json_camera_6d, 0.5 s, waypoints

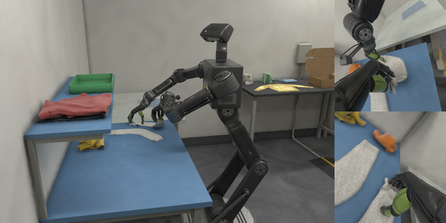R -221 79 2111, 0 95 32, -100 -2 6, 69, tips 15 5 124, 21 88 126, 4 88 125, -13 89 122, -27 91 109. L -49 63 1996, 0 94 33, 67 25 -70, 0, tips 15 -59 116, 26 -56 124, 2 -58 125, -12 -54 122, -27 -55 109. Base. Camera 1574, -1 -95 -31
{"right": {"position": [-0.221, 0.079, 2.111], "rotation": [-0.066, 0.322, -0.945, -0.998, -0.017, 0.063], "gripper": 0.069, "thumb": [0.015, 0.005, 0.124], "index": [0.021, 0.088, 0.126], "middle": [0.004, 0.088, 0.125], "ring": [-0.013, 0.089, 0.122], "little": [-0.027, 0.091, 0.109]}, "left": {"position": [-0.049, 0.063, 1.996], "rotation": [0.745, -0.220, 0.630, 0.668, 0.248, -0.702], "gripper": 0.000, "thumb": [0.015, -0.059, 0.116], "index": [0.026, -0.056, 0.124], "middle": [0.002, -0.058, 0.125], "ring": [-0.012, -0.054, 0.122], "little": [-0.027, -0.055, 0.109]}, "base": [0.000, 0.000, 0.000]}

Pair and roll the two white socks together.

{"right": {"position": [-0.220, 0.084, 2.112], "rotation": [-0.066, 0.322, -0.945, -0.998, -0.017, 0.064], "gripper": 0.068, "thumb": [0.015, 0.005, 0.124], "index": [0.021, 0.088, 0.126], "middle": [0.005, 0.090, 0.125], "ring": [-0.013, 0.089, 0.122], "little": [-0.027, 0.090, 0.109]}, "left": {"position": [-0.049, 0.063, 1.996], "rotation": [0.745, -0.220, 0.630, 0.667, 0.248, -0.702], "gripper": 0.000, "thumb": [0.021, -0.077, 0.103], "index": [0.020, -0.037, 0.115], "middle": [0.004, -0.046, 0.119], "ring": [-0.012, -0.054, 0.122], "little": [-0.027, -0.056, 0.109]}, "base": [0.000, 0.000, 0.000]}
